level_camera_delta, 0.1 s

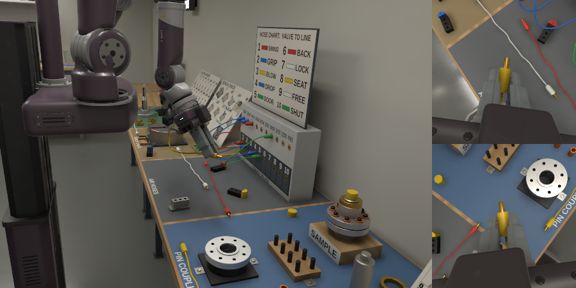R -2 311 879, 51 83 -25, -44 0 -90, 13. L -113 309 1203, 9 80 59, 88 22 -43, 13. Base. Camera 550, 1 31 95, 100 -4 0

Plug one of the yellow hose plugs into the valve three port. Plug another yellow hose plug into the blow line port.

R503501502500500500487 L502501501500500500487 B528500500
